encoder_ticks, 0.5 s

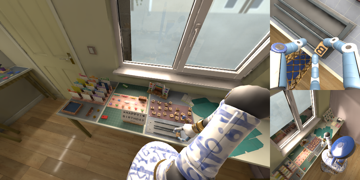R joints 30 34 -8 130 41 40 17, 338 -96 802, 1 44 -90, -2 -90 -44, 43, tips 0 -30 147, 25 15 146, -25 15 146. Torso joints 508. Base. Head 13 45. Camera 19 169 1535, 69 16 -71, 22 -97 0
2388,2436,1960,3523,2513,2507,2244,43,0,-30,147,25,15,146,-25,15,146,508,0,0,2048,2196,2562

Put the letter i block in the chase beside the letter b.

2324,2468,1947,3358,2373,2641,2279,43,0,-30,147,25,15,146,-25,15,146,508,0,0,2048,2196,2562
